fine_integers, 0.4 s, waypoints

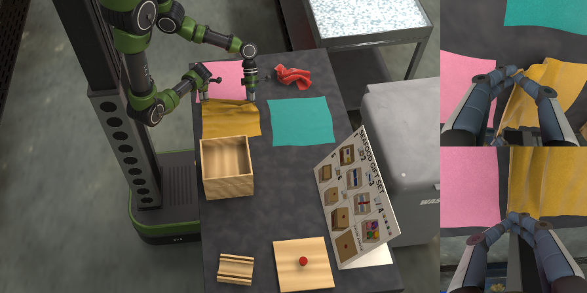R 237 68 59, 0 -1 -100, 1 -100 1, 0, tips 0 -9 145, 12 0 146, -12 1 147. L 445 50 44, 0 0 -100, 1 -100 0, 0, tips 0 5 146, 12 -3 146, -12 -6 147. Base. Camera 300 -1272 1566, -1 58 -81, 99 -8 -7
23749,6765,5942,31364,158,2,0,0,-920,14537,1151,-37,14626,-1152,110,14690,44457,4961,4444,31412,125,44,0,0,498,14569,1151,-264,14630,-1152,-559,14746,0,0,0

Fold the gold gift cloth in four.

23651,9516,5250,31452,28,-37,0,0,1272,13377,1151,-1568,13779,-1152,-1608,13790,44431,6207,4169,31421,133,51,46,0,-1003,13794,1151,659,14201,-1152,698,14186,-1,-14,0
